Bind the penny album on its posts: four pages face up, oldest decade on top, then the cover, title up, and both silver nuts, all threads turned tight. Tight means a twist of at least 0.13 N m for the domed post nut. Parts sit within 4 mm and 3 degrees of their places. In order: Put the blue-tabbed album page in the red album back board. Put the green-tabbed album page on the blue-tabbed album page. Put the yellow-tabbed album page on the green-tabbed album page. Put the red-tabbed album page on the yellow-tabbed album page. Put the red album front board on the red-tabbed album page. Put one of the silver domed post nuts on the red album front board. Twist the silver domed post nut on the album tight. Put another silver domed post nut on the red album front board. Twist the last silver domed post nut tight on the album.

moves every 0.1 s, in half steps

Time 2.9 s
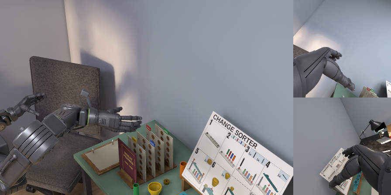C533 R478736587571527565569495427080t513490603i518589604m503590605r489590602l476588586e418701508 L377790681599500485486542410081t513510603i518411604m503411605r489410602l476412586e268820634

R499498499 L499498499
R499496499 L499496499
R499486499e500488500 L499486499e500488500
R497472497e500472500 L499472499e500472500
R497458497e500456500 L499458499e500456500
R497446497e499450499 L499446499e500450500
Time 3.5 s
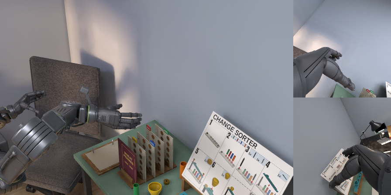C533 R478731587571527565569495427080t513490603i518589604m503590605r489590602l476588586e418697508 L377785681599500485486542410081t513510603i518411604m503411605r489410602l476412586e268816635

R499434499e496446499 L499436499e501448504
R499436499e497448497 L499438499e500448503
R499444499e499448499 L499444499e499448501
R499448499e500450500 L497448497e500450500
R499452499e501450501 L499450499e499452499
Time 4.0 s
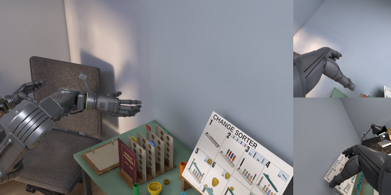C533 R478720587571527565569495427080t513490603i518589604m503590605r489590602l476588586e418685507 L377774682599500485486542410081t513510603i518411604m503411605r489410602l476412586e268804635

R497450497e500450500 L499450499e501450499
R497448497e500448500 L499446499e500448500
R497446497e500448500 L499446499e500448500
R499446499e500448500 L497446497e500448500
R499450499e500450500 L499450499e499450499
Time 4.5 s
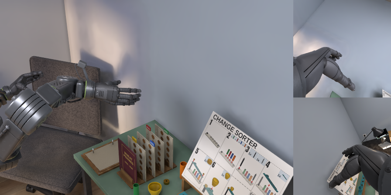C533 R478707587571527565569495427080t513490603i518589604m503590605r489590602l476588586e417674507 L377761682599500485486542410081t513510603i518411604m503411605r489410602l476412586e268793635

R499450499e500450500 L499450499e500450500
R499452499e500450500 L499452499e500450500
R497452497e501450501 L499452499e500450497
R497458497e506450503 L497458497e499450496
R497470497e506462503 L499470499e500460494
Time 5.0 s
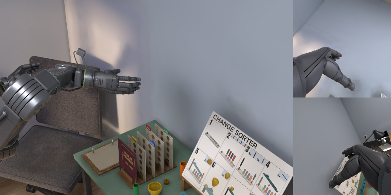C533 R478696587571527565569495427080t513490603i518589604m503590605r489590602l476588586e418663508 L377751682599500485486542410081t513510603i518411604m503411605r489410602l476412586e268782635

Le500478497
hold
hold
hold
L497496497
hold
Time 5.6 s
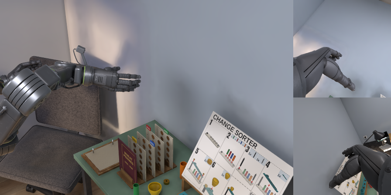C533 R478695587571527565569495427080t513490603i518589604m503590605r489590602l476588586e418660508 L378749682599500485486542410081t513510603i518411604m503411605r489410602l476412586e268779634

B501500500
B507498497
B517494493
B528490489
B538487486
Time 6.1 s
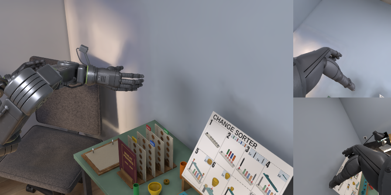C533 R483694586572527564567495426080t513490603i518589604m503590605r489590602l476588586e424660509 L384748682599500483485542411081t513510603i518411604m503411605r489410602l476412586e275779638

B547484482
B553481479
B557480478
B558480478
B557480478
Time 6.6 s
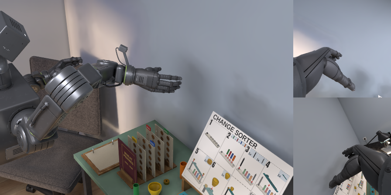C533 R514695584577527558562495421080t513490603i518589604m503590605r489590602l476588586e447660511 L423749687597500476478542412081t513510603i518411604m503411605r489410602l476412586e309779651

B553481479
B548483481
B540486484
B531490488
B520493492
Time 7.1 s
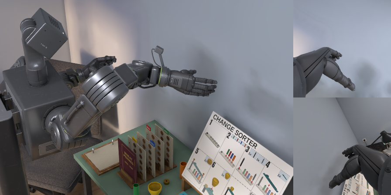C533 R540695580580528553556495418080t513490603i518589604m503590605r489590602l476588586e467660511 L455749689595501469472542414081t513510603i518411604m503411605r489410602l476412586e338779659

B509497497
hold
hold
hold
hold
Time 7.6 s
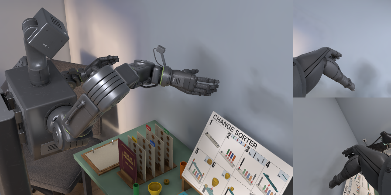C533 R540694579581527553556495417080t513490603i518589604m503590605r489590602l476588586e469660511 L456749689595500469472542414081t513510603i518411604m503411605r489410602l476412586e341779660

hold
hold
R497498497
hold
hold
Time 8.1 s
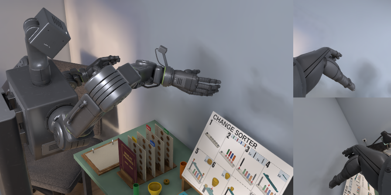C533 R541695579580527553556495417080t513490603i518589604m503590605r489590602l476588586e469660511 L457749689595500469472542414081t513510603i518411604m503411605r489410602l476412586e341779660

hold
hold
hold
Lr500506501l500501500
Li501500500m501500500r500528499l501515506
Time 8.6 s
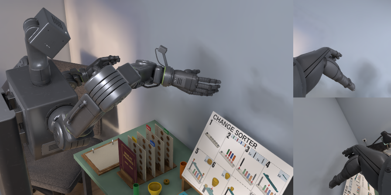C533 R542695579580527553556495417080t513490603i518589604m503590605r489590602l476588586e470660511 L457749689595500469472542414081t513510603i518411604m503411605r489411602l476412586e342779660

Li502500500r501552479l504541500
Lm502500500r502549457l506553479
Lr500529458l504539462
Lr500507472l502516466
Ll501502483
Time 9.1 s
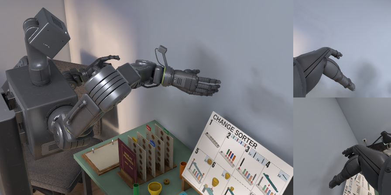C533 R541695579580527553556495417080t513490603i518589604m503590605r489590602l476588586e470660511 L457749689595500469472542414081t513510603i520411604m505411605r491467560l482468557e342779660

Lr500499497
L499502499499500501500t500495501i500508501m500505500r501499499l500500496
L499506499497500503500t500490501i500513501m500511500
L500516497491502508500t500489501i500514501m500512500
L501530499486502514500t500487500i500511500m500512500
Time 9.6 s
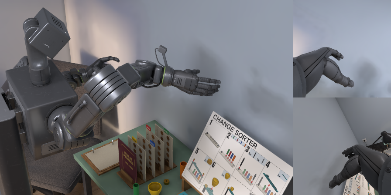C533 R541695579580527553556495417080t513490603i518589604m503590605r489590602l476588586e470660511 L458750689595502469471540413068t513502604i520423605m505420605r492466556l482468550e341779660

L504542499479504521500t500488500i500511500m500512500
L504554499473504527500t500488500i500511500m500512500
L504560499470504530500t500487500i500511500m500512500
L506566500469504531500t500488500i500512500m500512500
L507566499469504531500t500490500i500506500m500512500
